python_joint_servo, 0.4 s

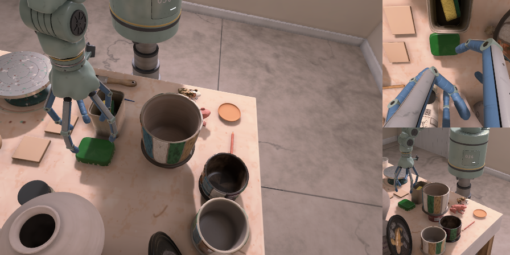R joints 24 29 16 3 -1 26 -45, 458 -467 150, 4 -3 -100, 98 -19 4, 111, tips 0 45 113, 37 -12 192, 41 57 192, -41 57 192, -37 -12 191. Torso joints 281. Camera 852 -551 691, -37 45 -81, 62 77 15
arm.servo_j([0.419, 0.499, 0.284, 0.055, -0.026, 0.456, -0.791])
arm.gripper.move(0.111)
arm.move_thumb(0.000, 0.045, 0.113)
arm.move_index(0.037, -0.012, 0.192)
arm.move_middle(0.041, 0.057, 0.192)
arm.move_ring(-0.041, 0.057, 0.192)
arm.move_little(-0.037, -0.012, 0.191)
torso.move(0.281)

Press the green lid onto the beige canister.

arm.servo_j([0.418, 0.522, 0.283, 0.023, 0.009, 0.473, -0.706])
arm.move_thumb(0.000, 0.046, 0.114)
arm.move_index(0.038, -0.012, 0.192)
